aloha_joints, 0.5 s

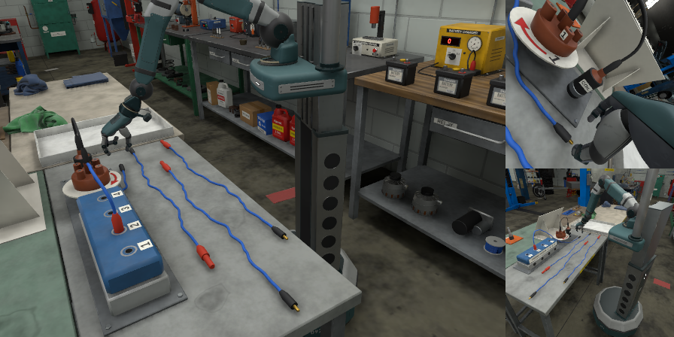R joints 1 55 103 -17 -18, 646 -4 895, 5 -19 -98, 97 24 1, 31, tips 16 15 124, 15 79 125, 7 44 74. Torso joints 767. Base. Camera 415 1296 1414, -17 -88 -45, -98 21 -5
[0.012, 0.958, 1.795, -0.289, -0.323, 0.33, 0.016, 0.015, 0.124, 0.015, 0.079, 0.125, 0.007, 0.044, 0.074, 0.767, 0.000, 0.000, 0.000]

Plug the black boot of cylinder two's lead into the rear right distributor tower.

[-0.013, 1.077, 1.744, -0.360, -0.337, 0.21, 0.015, 0.022, 0.124, 0.015, 0.069, 0.125, 0.006, 0.044, 0.074, 0.767, 0.000, 0.000, 0.000]
